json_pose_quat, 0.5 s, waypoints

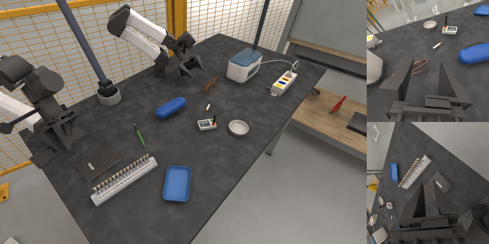R 240 -325 147, 58 -9 -81, -66 -63 -41, 24. L 293 303 105, 85 -32 -42, -46 -83 -32, 62. Camera 718 -403 604, -40 57 -72, 82 58 0
{"right": {"position": [0.240, -0.325, 0.147], "rotation": [0.093, -0.854, 0.419, -0.294], "gripper": 0.024}, "left": {"position": [0.293, 0.303, 0.105], "rotation": [0.001, -0.788, 0.295, -0.541], "gripper": 0.062}}

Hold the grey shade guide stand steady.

{"right": {"position": [0.257, -0.321, 0.146], "rotation": [0.170, -0.755, 0.562, -0.292], "gripper": 0.007}, "left": {"position": [0.314, 0.257, 0.137], "rotation": [0.043, -0.645, 0.554, -0.525]}}
